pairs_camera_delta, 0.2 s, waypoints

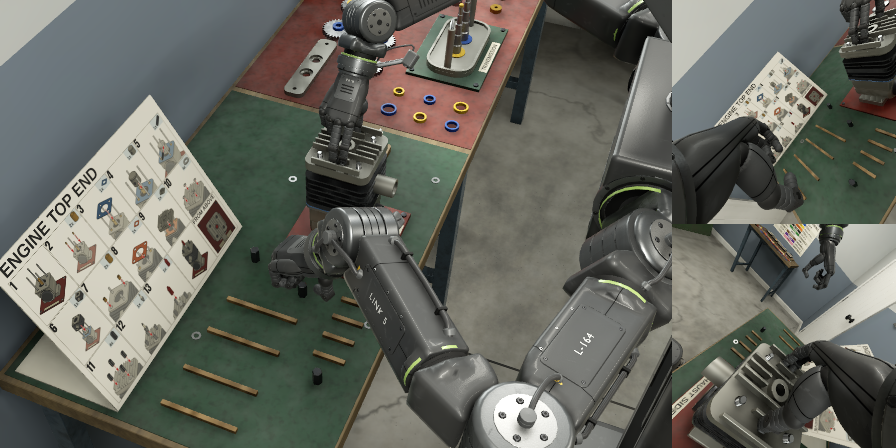R 20 -132 1396, -4 67 74, -38 67 -63, 65, tips 13 1 105, 20 78 106, 6 78 105, -9 36 47, -18 36 42. L -42 83 1133, 0 68 73, 78 46 -42, 18, tips 14 -18 90, 14 -61 91, 5 -37 62, -8 -34 55, -18 -33 50. Base. Camera 1954, 1 -68 -73

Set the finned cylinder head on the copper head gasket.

R: position x=+0 y=+3 z=+3 rotation rx=+0.1 ry=-0.1 rz=+0.1 grip=-15 thumb thumb_x=+3 thumb_y=+49 thumb_z=-11 index index_x=-2 index_y=-25 index_z=-2 middle middle_x=-1 middle_y=-24 middle_z=-5 ring ring_x=+0 ring_y=+0 ring_z=+0 little little_x=+1 little_y=-1 little_z=+1 | L: position x=+1 y=+0 z=+0 rotation rx=+0.0 ry=+0.0 rz=+0.0 grip=+1 index index_x=+0 index_y=+0 index_z=+0 middle middle_x=+0 middle_y=+0 middle_z=+0 ring ring_x=+0 ring_y=+0 ring_z=+0 little little_x=+0 little_y=+0 little_z=+0 | base forward=+0 left=+0 turn_left=+0.0
